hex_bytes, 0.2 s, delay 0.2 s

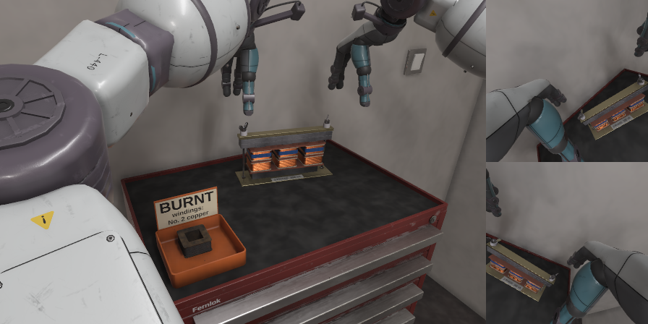R 256 213 807, 0 100 3, -24 -3 97, 119, tips 22 -13 152, 30 128 154, 6 130 154. L -7 212 743, 0 100 3, 24 3 -97, 119, tips 21 14 152, 30 -130 154, 6 -130 155. Camera 455, 0 45 89, 100 0 0

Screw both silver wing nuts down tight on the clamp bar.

done
